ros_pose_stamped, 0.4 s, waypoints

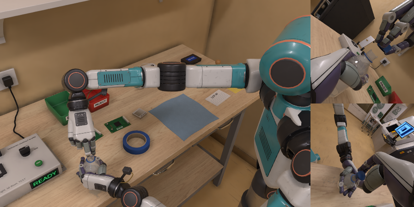R 619 24 182, 0 0 -100, -34 94 0, 21, tips 15 27 122, 24 62 123, 7 64 123, -8 29 64, -17 31 57. L 642 -9 86, 44 -90 -1, -90 -44 0, 11, tips 16 -30 119, 20 -63 122, 5 -49 120, -13 -56 119, -28 -88 105. Camera 419 619 866, 0 -78 -63, -100 -5 6
right_pose: {position: {x: 0.6190, y: 0.0238, z: 0.1815}, orientation: {x: 0.172, y: -0.985, z: 0.001, w: 0.002}}
right_gripper: {position: 0.0213}
right_thumb: {thumb_x: 0.0145, thumb_y: 0.0266, thumb_z: 0.1217}
right_index: {index_x: 0.0241, index_y: 0.0616, index_z: 0.1227}
right_middle: {middle_x: 0.0066, middle_y: 0.0641, middle_z: 0.1226}
right_ring: {ring_x: -0.0082, ring_y: 0.0286, ring_z: 0.0639}
right_little: {little_x: -0.0174, little_y: 0.0309, little_z: 0.0565}
left_pose: {position: {x: 0.6424, y: -0.0085, z: 0.0857}, orientation: {x: 0.605, y: -0.376, z: 0.596, w: 0.371}}
left_gripper: {position: 0.0108}
left_thumb: {thumb_x: 0.0162, thumb_y: -0.0300, thumb_z: 0.1190}
left_index: {index_x: 0.0203, index_y: -0.0631, index_z: 0.1216}
left_middle: {middle_x: 0.0048, middle_y: -0.0486, middle_z: 0.1204}
left_ring: {ring_x: -0.0127, ring_y: -0.0559, ring_z: 0.1186}
left_little: {little_x: -0.0284, little_y: -0.0879, little_z: 0.1047}

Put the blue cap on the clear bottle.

right_pose: {position: {x: 0.6175, y: 0.0295, z: 0.1685}, orientation: {x: 0.173, y: -0.984, z: 0.042, w: -0.007}}
right_gripper: {position: 0.0063}
right_thumb: {thumb_x: 0.0185, thumb_y: 0.0546, thumb_z: 0.1107}
right_index: {index_x: 0.0211, index_y: 0.0486, index_z: 0.1187}
right_middle: {middle_x: 0.0055, middle_y: 0.0490, middle_z: 0.1166}
right_ring: {ring_x: -0.0086, ring_y: 0.0287, ring_z: 0.0624}
right_little: {little_x: -0.0162, little_y: 0.0302, little_z: 0.0577}
left_pose: {position: {x: 0.6425, y: -0.0088, z: 0.0860}, orientation: {x: 0.605, y: -0.377, z: 0.595, w: 0.370}}
left_gripper: {position: 0.0000}
left_thumb: {thumb_x: 0.0184, thumb_y: -0.0520, thumb_z: 0.1115}
left_index: {index_x: 0.0205, index_y: -0.0521, index_z: 0.1191}
left_middle: {middle_x: 0.0042, middle_y: -0.0456, middle_z: 0.1195}
left_ring: {ring_x: -0.0125, ring_y: -0.0539, ring_z: 0.1180}
left_little: {little_x: -0.0281, little_y: -0.0875, little_z: 0.1051}
